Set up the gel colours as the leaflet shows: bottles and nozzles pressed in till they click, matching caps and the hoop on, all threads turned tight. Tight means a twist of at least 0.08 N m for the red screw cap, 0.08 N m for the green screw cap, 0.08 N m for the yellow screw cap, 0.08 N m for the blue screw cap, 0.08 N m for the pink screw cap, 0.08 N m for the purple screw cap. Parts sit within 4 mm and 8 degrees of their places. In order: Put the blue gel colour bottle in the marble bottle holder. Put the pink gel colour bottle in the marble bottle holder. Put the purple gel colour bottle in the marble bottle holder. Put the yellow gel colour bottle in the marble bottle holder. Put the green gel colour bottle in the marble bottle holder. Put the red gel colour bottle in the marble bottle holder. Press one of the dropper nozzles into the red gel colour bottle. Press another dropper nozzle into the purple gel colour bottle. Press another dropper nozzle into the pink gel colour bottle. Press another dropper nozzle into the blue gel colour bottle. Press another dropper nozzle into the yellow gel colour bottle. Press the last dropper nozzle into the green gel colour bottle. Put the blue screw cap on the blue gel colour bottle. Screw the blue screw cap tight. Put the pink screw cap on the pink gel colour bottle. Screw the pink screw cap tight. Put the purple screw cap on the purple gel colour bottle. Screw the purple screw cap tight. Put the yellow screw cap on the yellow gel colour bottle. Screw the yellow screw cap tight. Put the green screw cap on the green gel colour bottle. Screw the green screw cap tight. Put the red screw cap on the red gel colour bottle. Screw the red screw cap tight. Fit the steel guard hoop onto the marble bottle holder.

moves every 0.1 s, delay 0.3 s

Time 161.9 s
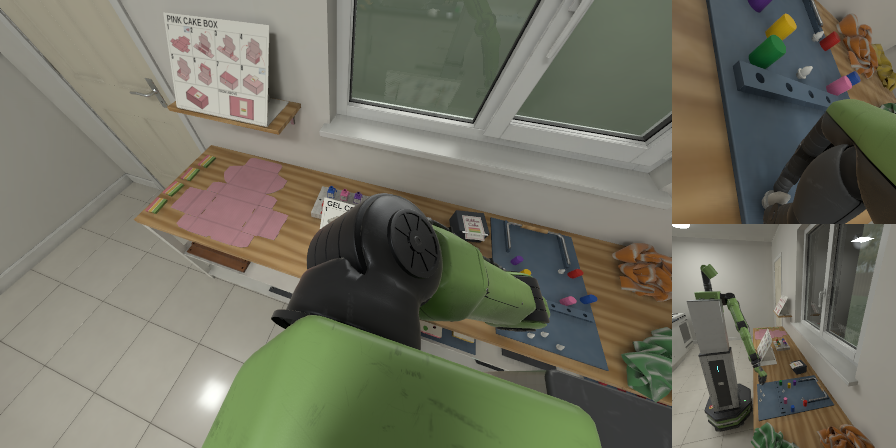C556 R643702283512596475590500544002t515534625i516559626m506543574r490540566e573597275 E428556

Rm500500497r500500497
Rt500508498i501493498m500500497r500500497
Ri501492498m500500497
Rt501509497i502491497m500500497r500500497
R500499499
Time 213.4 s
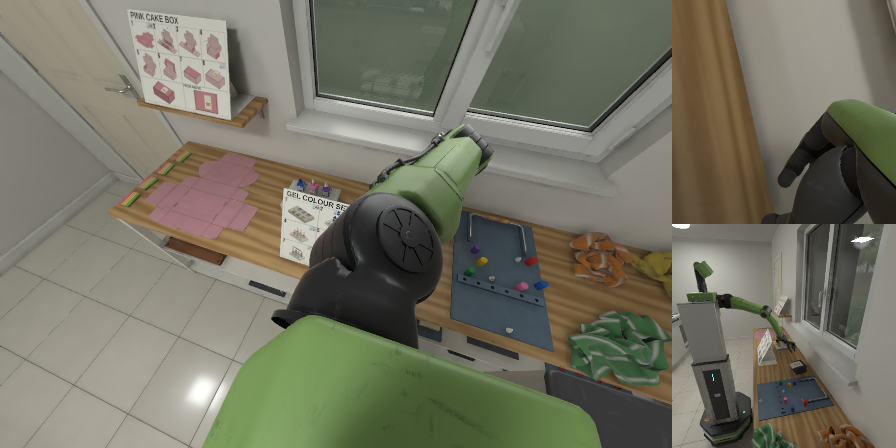C556 R571674401548587509478502598014t515526624i515568625m506544574r490540566e558568336 E428556

R551508465504516497500
R549509461503516497500
R545510457503516497500
R543510454503516497500
R540510451502515498500
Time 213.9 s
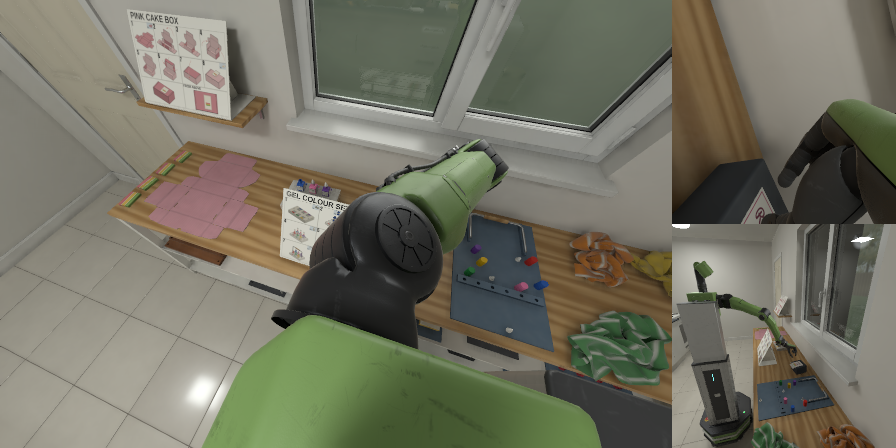C556 R594677387554584502503496600014t515526624i515568625m506544574r490540566e566573326 E428556

R538511449502515499500
R535512447502515500500
R532512445502515500500
R529511444501515500500
R528511443501515500500
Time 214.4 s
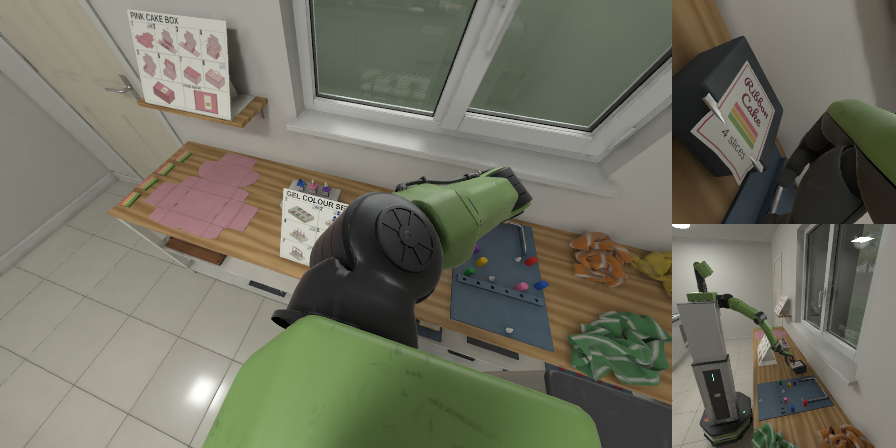C556 R614682362556583490530491595014t515526624i515568625m506544574r490540566e573578312 E428556

R526511443501515500500
R524510441501515500500
R522509441501514500500
R521508439502515500500
R520507439502515500500
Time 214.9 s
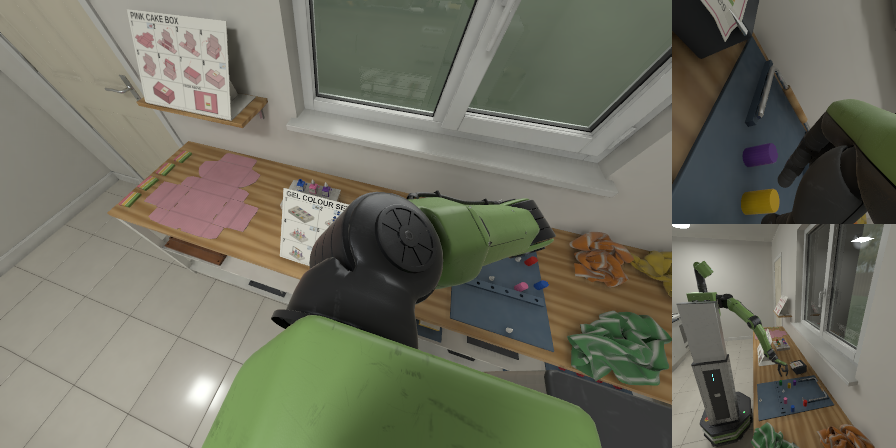C556 R628688333551583478554489584014t515526624i515568625m506544574r490540566e578582298 E428556

R519506439502514500500
R518505440501513501500
R517503442501513500500
R514501450502511500500
R511501460501509500500
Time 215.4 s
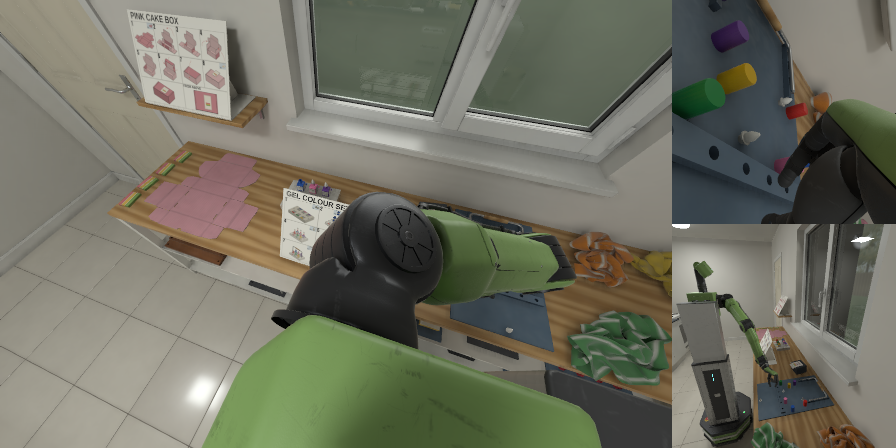C556 R638692301544584469573487567014t515526624i515568625m506544574r490540566e580585282 E428556

R508500471501506499500
R505500480500504499500
R503500489500502500500
R501500496
hold
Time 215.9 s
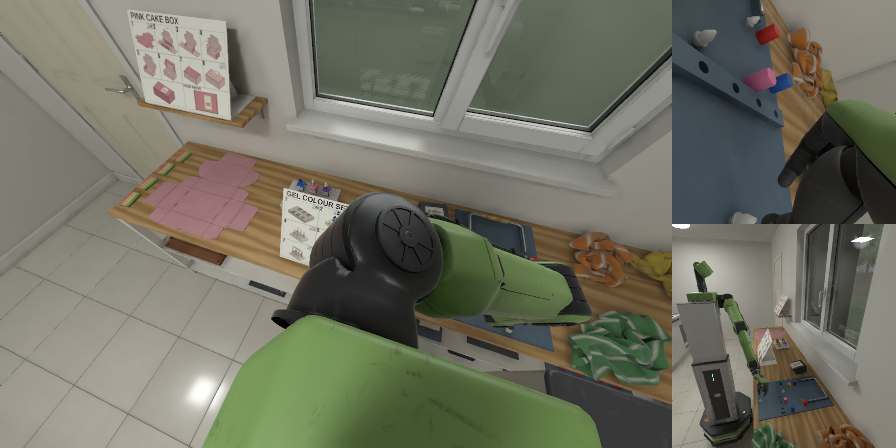C556 R644692280538585464583485553014t515526624i515568625m506544574r490540566e580587273 E428556

hold
R501502500501500503500
R501505500501500507500
R501509500501500511500
R501512500501499513500
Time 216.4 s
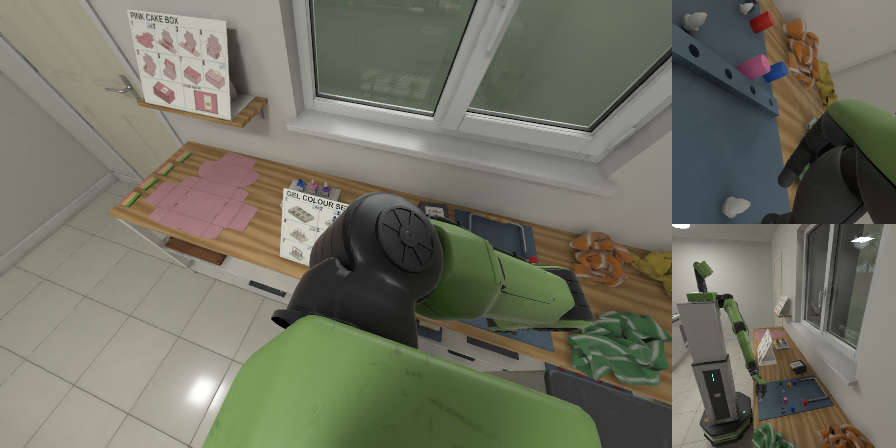C556 R644693278536586464584487552014t515526624i515568625m506544574r490540566e580587273 E428556

R501514500501500510500
R501516500
R499515500500500501500
R499510500
R500505501500500500500
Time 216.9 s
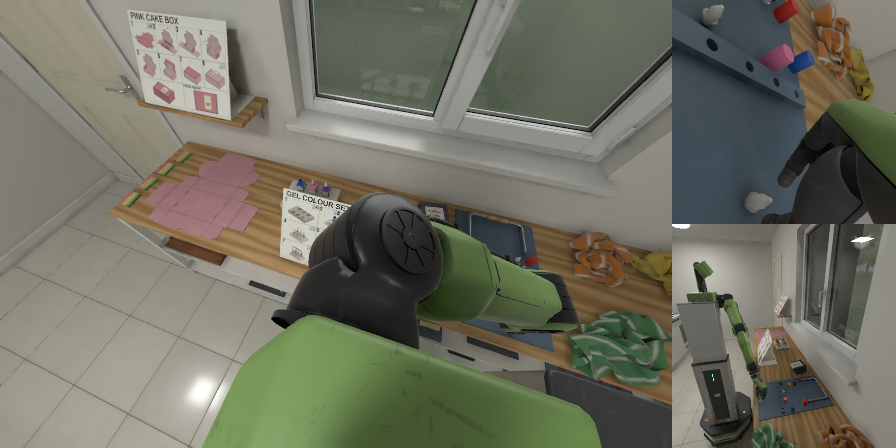C556 R644699278522591466585499553014t515526624i515568625m506544574r490540566e576593273 E428556

hold
R500500500
Rt500504500i500496500
Rt500505500
Ri500496500
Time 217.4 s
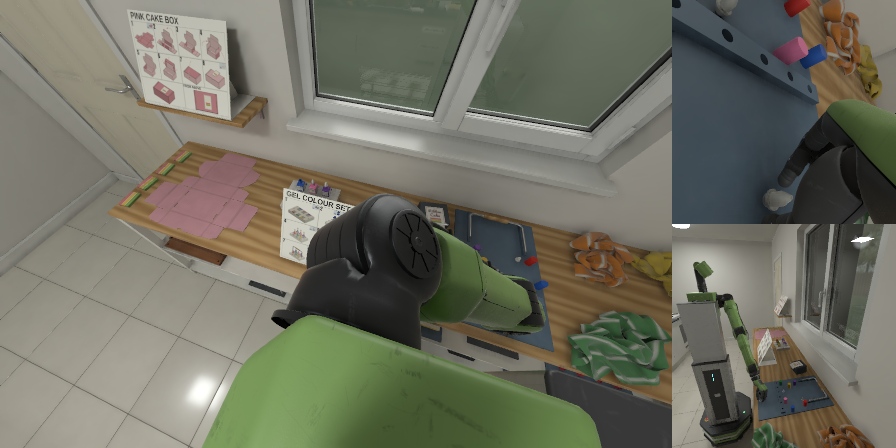C556 R644702278522591466585500553014t515526624i515568625m506544574r490540566e572598274 E428556

Rt500504500i500495500
Rt500504500
Rt500504500i500495500
Rt500504500i501495500
Rt500504500i501495500
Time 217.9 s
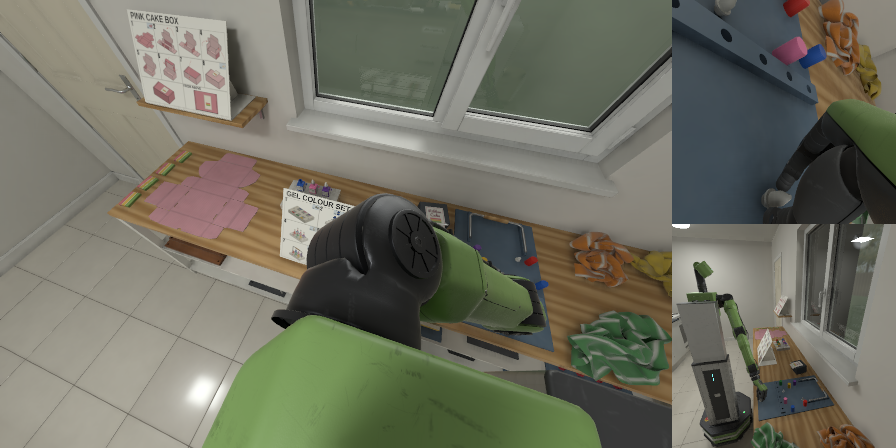C556 R644702278522591466585500553005t515533624i515561625m506544574r490540566e572598273 E428556

Rt500503499i500497499
Rt501507497i501493497m500500498r500501498
Rt501510496i501491496m500500497r500500497
hold
Rt501510497i502490497m500500497r500500497
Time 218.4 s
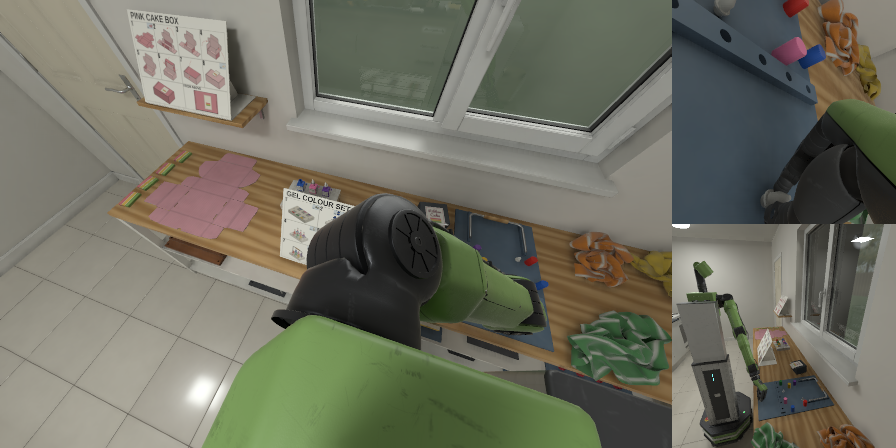C556 R644702278522591466585500553001t515535624i516558625m506544574r490540565e572598274 E428556

Rm500500497r500500497
Rt501510497m500500497
R500499500t501509498i501491497m500500497r500501497
R500495500t501508498i501492497m500500497
R500489502500499500500t501507498i501493498m500500497r500501497
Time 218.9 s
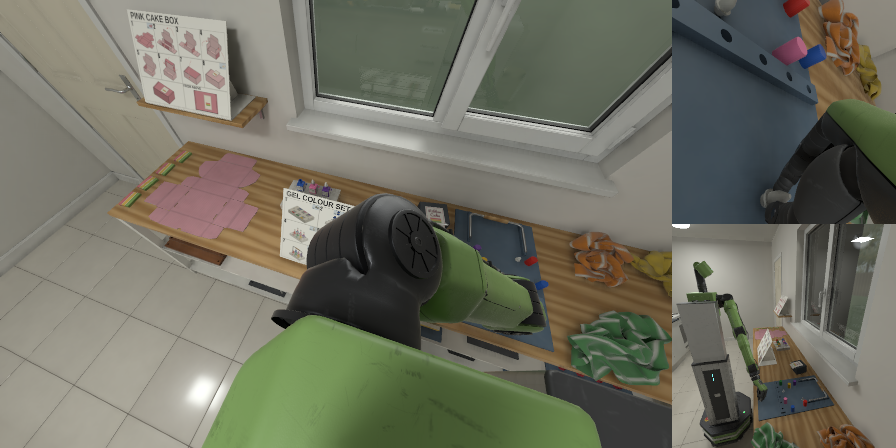C556 R644702278522591466585500553000t515536624i516558625m506544569r490540560e572598274 E428556

R501484509499497500500i501494498m500500497r500501498
R500483520498493500500t501506498
R499485538497487503500i500494498r500501500
R497489554496482506500
R494491563495479508500t501505499i501495499m500500501r500500501
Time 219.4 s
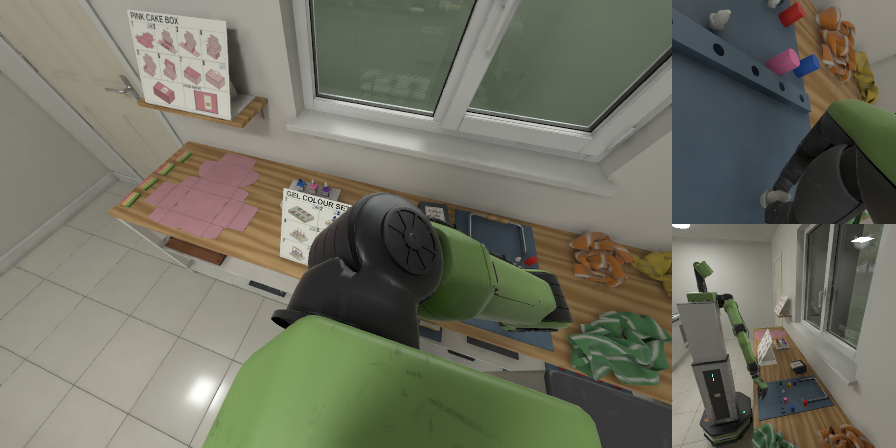C556 R644697282524591466582500557001t515536624i516558625m507544564r490542557e578589275 E428556

R491491564496478508500
R488490564496478508500
R484489563496477508500m500500501r500500501
R480489562496477508500
R477489561497477507500
